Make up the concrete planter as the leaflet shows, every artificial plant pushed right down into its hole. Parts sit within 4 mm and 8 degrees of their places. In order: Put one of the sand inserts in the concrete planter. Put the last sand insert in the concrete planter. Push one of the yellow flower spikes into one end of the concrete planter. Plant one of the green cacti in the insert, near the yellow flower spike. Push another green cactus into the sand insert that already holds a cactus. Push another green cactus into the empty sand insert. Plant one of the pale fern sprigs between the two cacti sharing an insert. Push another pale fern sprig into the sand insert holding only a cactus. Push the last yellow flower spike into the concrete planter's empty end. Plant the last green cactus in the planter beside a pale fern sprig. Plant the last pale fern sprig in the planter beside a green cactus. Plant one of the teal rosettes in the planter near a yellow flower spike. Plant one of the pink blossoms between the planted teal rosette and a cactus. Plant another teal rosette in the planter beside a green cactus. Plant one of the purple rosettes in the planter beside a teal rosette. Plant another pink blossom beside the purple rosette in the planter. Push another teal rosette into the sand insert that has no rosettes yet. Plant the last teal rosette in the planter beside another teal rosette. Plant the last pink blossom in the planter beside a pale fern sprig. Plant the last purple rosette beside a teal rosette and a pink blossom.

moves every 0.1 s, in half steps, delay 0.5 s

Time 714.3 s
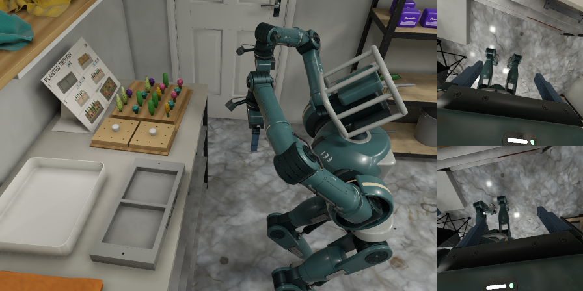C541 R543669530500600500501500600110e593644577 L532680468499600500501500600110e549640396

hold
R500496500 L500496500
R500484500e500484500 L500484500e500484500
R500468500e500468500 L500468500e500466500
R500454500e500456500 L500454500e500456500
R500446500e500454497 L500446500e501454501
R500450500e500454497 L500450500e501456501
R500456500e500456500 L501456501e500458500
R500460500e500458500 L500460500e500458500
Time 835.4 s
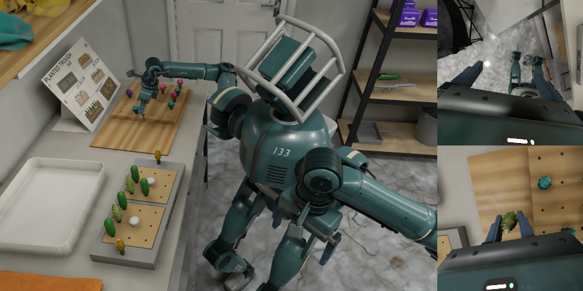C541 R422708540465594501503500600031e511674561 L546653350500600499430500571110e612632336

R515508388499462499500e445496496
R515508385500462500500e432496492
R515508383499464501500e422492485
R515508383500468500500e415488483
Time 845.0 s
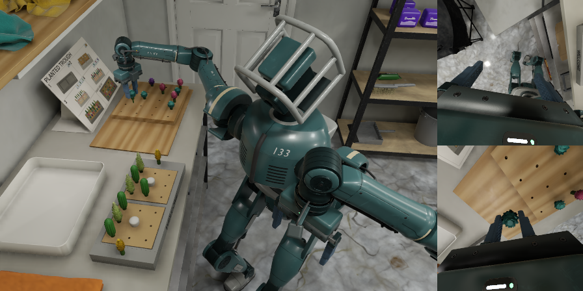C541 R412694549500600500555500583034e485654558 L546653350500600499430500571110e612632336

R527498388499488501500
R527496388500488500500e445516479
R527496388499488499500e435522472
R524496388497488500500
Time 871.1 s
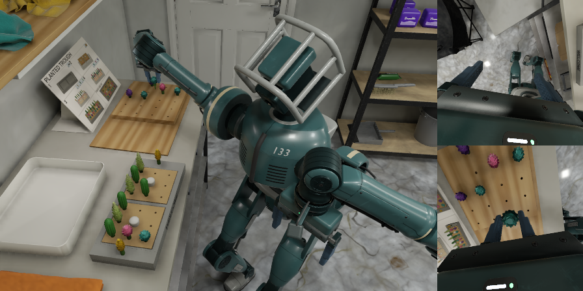C541 R430692578504599516598499480034e447619499 L546653350500600499430500571110e613632336

R483504514500468500500
R480506514500462500500
R480506511499462501500
R482504510500460500500e509496517
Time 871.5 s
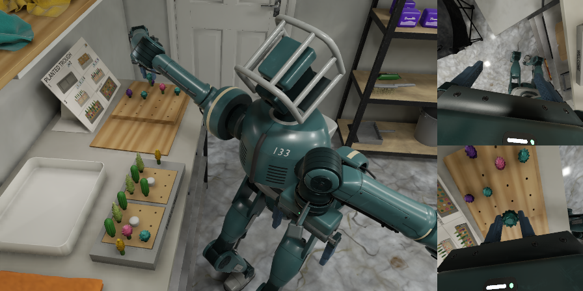C541 R426690580504599516597500477034e446621501 L546653350500600499430500571110e612632336

R483504509500460500500e513492518
R486504506500462500500e527480527
R487504504500462500500e550466541
R489502500501462501500e564460549
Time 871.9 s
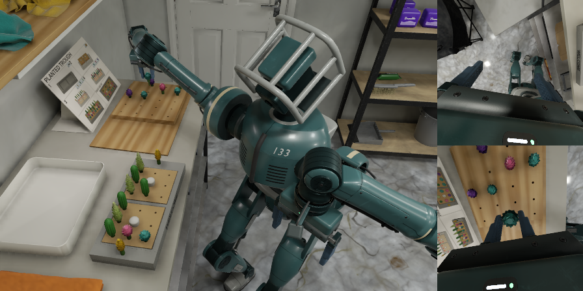C541 R423690582501599517600500495034e448620504 L546653350500600499430500571110e612632336

R489502497501460501500e568466554
R490502493500460500500e567476555
R491502489500462500500e565484554
R496502484500462500500e567488552
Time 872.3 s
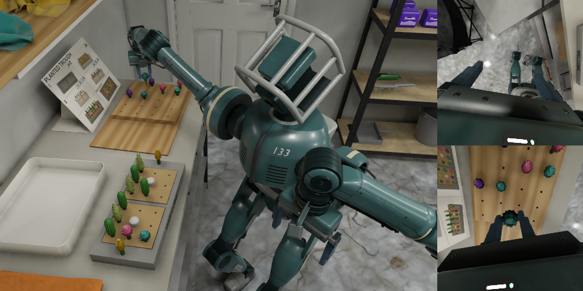C541 R420691584496599516597500523034e451618509 L546653350500600499430500571110e612632336

R500502480500460500500e565494551
R500502475500460500500e565500548
R501502470500460500500e564506547
R504502465500462500500e562510542
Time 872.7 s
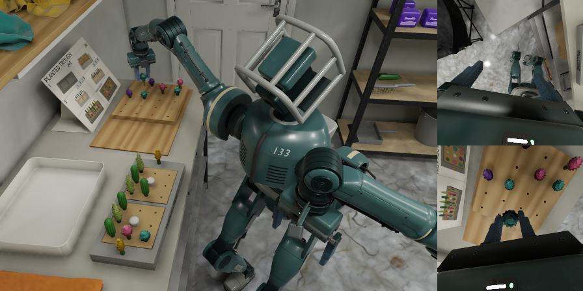C541 R418692584491599515587500550034e465611520 L546653350500600499430500571110e612632336

R508500460500462500500e562516542
R510500453500462500500e562520542
R511502446500460500500e558526541
R513502439500460500500e554528537
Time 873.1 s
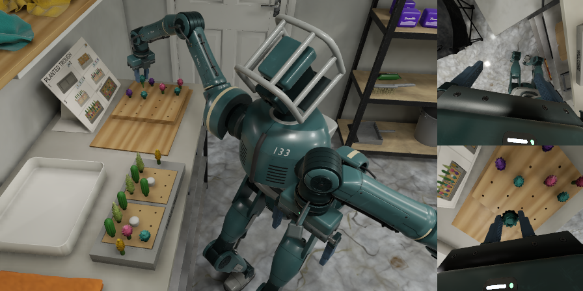C541 R417693580487598512569501572034e479609530 L546653350500600499430500571110e612632336

R514502432499462499500e548532534
R514500429500462500500e542534531
R514500426500462500500e537536531
R514498426499466499500e530540530
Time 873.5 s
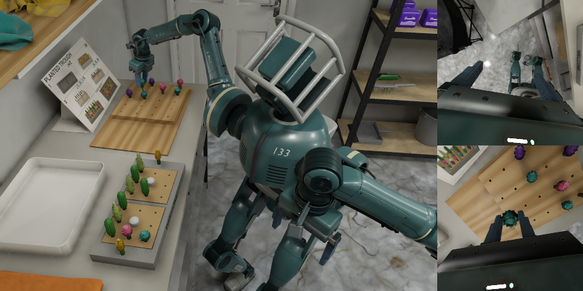C541 R419693571484598508546501589034e492612539 L546653350500600499430500571110e612632336

R514498432499472499500e520540525
R508500458500484500500e510526516
R503500483500494500500e501510507
hold
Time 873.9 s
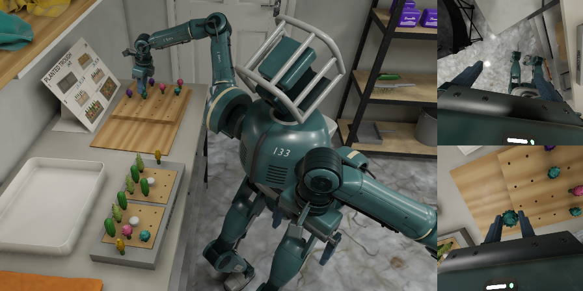C541 R421693558482598503520500598034e503619546 L546653350500600499430500571110e612632336

hold
hold
Re501524513
Re501548524
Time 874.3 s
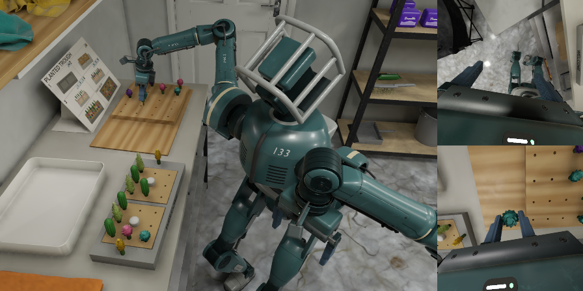C541 R424693545482598500500500600034e507626551 L546653350500600499430500571110e612632336

Re503560528
Re499564527
R500498500e496564524
Re492562520
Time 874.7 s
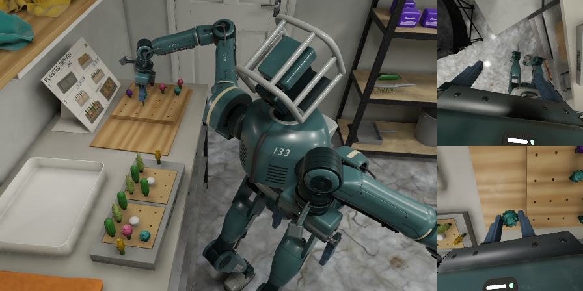C541 R424693545482598500500500600034e507626551 L546653350500600499430500571110e612632336

R499500501e492564517
Re489564514
Re489546509
hold
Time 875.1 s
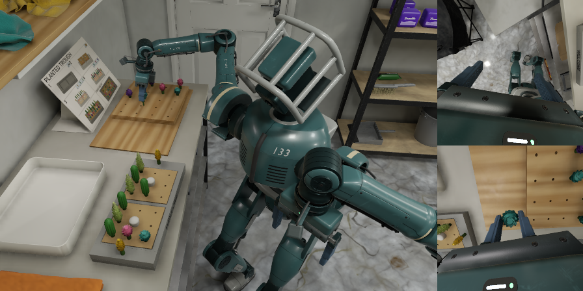C541 R424693545482598499500500600034e508637557 L546653350500600499430500571110e612632336

hold
R501490487
R503482472500496500500
R508482441500494500500
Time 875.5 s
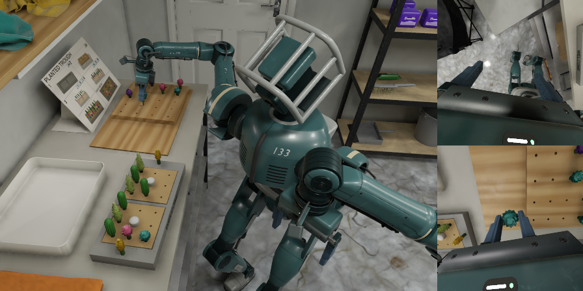C541 R424693545482598499500501600034e506651560 L546653350500600499430500571110e612632336

R511488412500492500500
R513494397500488500500
R513500391500486500500e459502496
R513504388499484499500
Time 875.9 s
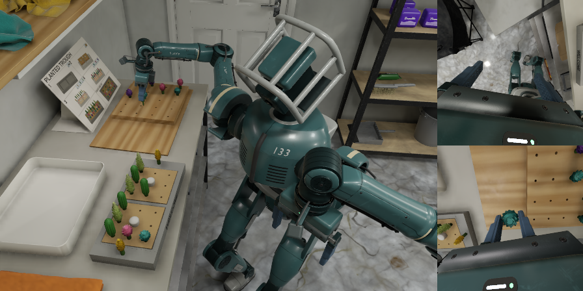C541 R424691543482598500499500600034e505653561 L546653350500600499430500571110e612632336

R513504388499484499500
R513504388499482499500
R513506388500482500500
R514506390499482501500
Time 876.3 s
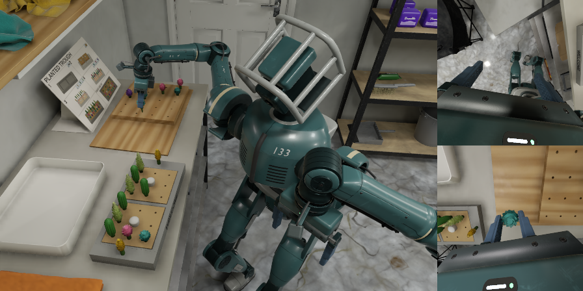C541 R426689525482598499492500600034e502651560 L546653350500600499430500571110e612632336

R514506387497480500500
R513506391499480499500
R513506388500480500500
R511506390500482500500
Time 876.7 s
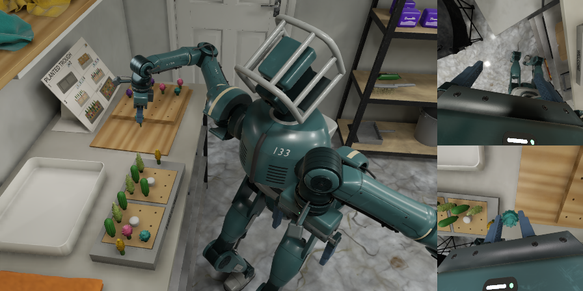C541 R429690502483598497480499598034e489651558 L546653350500600499430500571110e612632336

R513504388499482499500
R514506387499482499500
R514508387499482501500e411556383
R513516388499482501500e431542386
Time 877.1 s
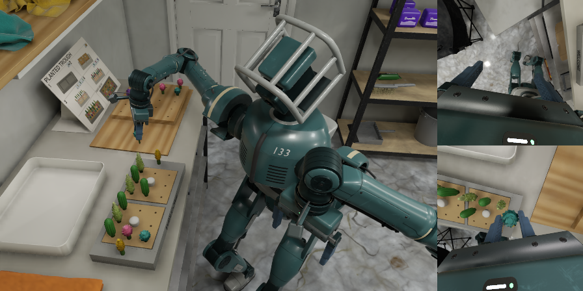C541 R431691478483598495467499594034e470654551 L546653350500600499430500571110e612632336

R511526393500482500500e448528394
R511544401500484500500e465522411
R511558415499486501500
R510570439499490501500
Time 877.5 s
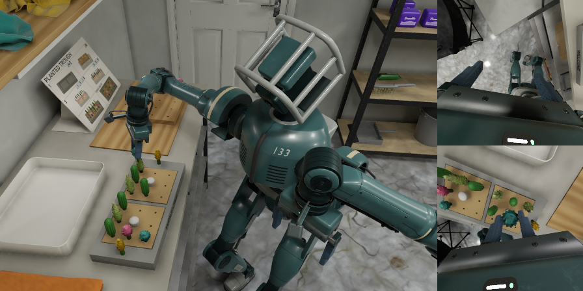C541 R434692455485599493455500589034e447665532 L546653350500600499430500571110e612632336

R506574463499492499500
R500558483499494499500
R500538494
R500516500
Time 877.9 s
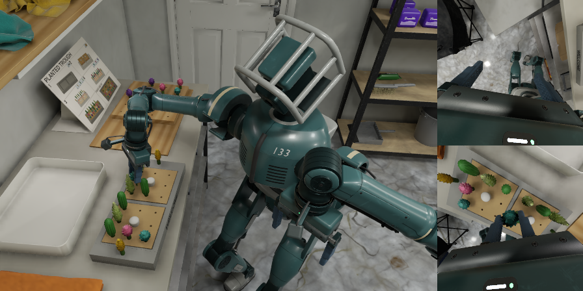C541 R436699433485599492445499583034e435672509 L546653350500600499430500571110e612632336

R501506501
hold
hold
R500510500
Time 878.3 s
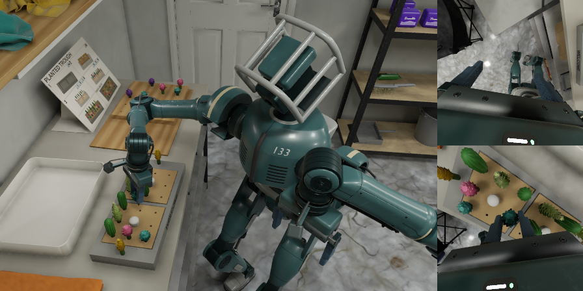C541 R437712426486599490440499580034e434678503 L546653350500600499430500571110e613632336

R500520500499500501500
R500526500
R500526500
R500528500
R500532500
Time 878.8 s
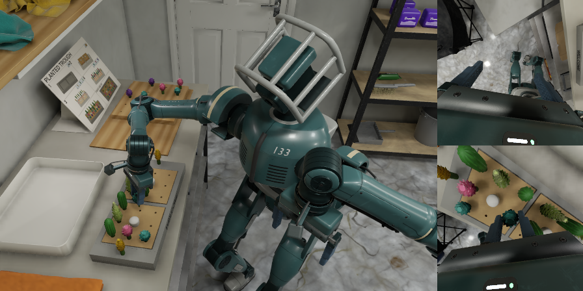C541 R437713426486598490440500580034e434679504 L546653350500600499430500571110e613632336

R500530500
R499524501
R499514501
hold
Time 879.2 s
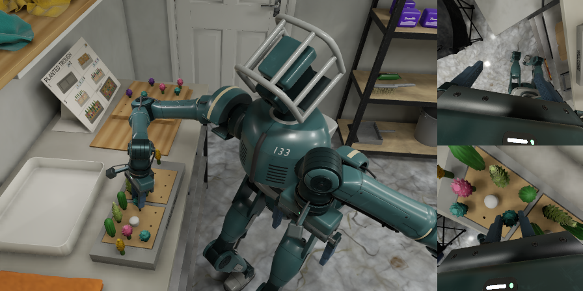C541 R437718426485598489440500580034e435680505 L546653350500600499430500571110e613632336

hold
R500508500501500499510
hold
hold
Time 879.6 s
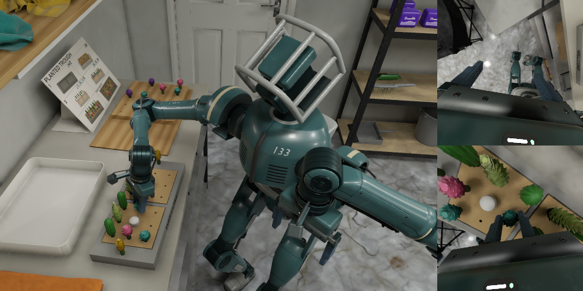C541 R437724426485598489440500580034e436682506 L546653350500600499430500571110e613632336

hold
R500496500
R500478500499500501500
R499454501499502501500
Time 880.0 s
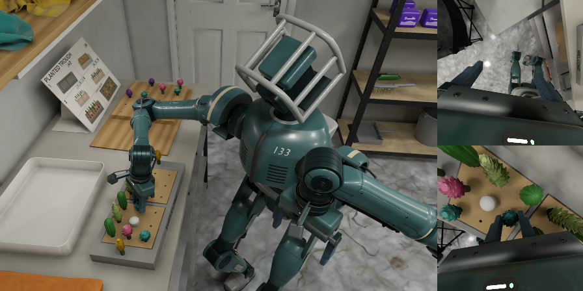C541 R437724426486598489440500580038e436682506 L546653350500600499430500571110e613632336

R497426511500506503500
R493406524500512503500
R486408548501516504500
R480420571501518504500
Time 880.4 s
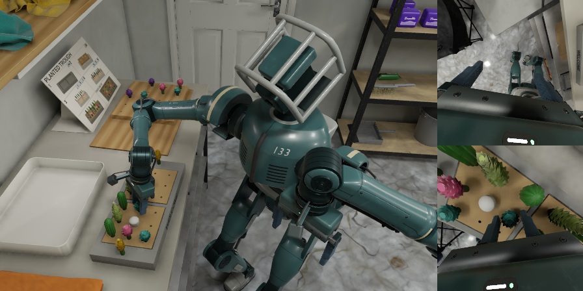C541 R437724426486598490440500580044e436682506 L546653350500600499430500571110e613632336

R475446593501520504500
R472468605500522506500
R469490613500524506500
R470502612500524506500
